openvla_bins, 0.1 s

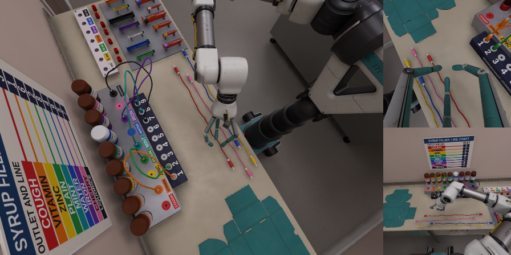R 98 56 693, -4 72 70, -85 -39 35, 32, tips 0 -23 200, 19 11 200, -19 11 200. Base. Camera 784, 7 -26 -96

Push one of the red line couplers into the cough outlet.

137 137 137 127 154 133 46 128 128 128 128 128 128 128 128 128 128 128 128
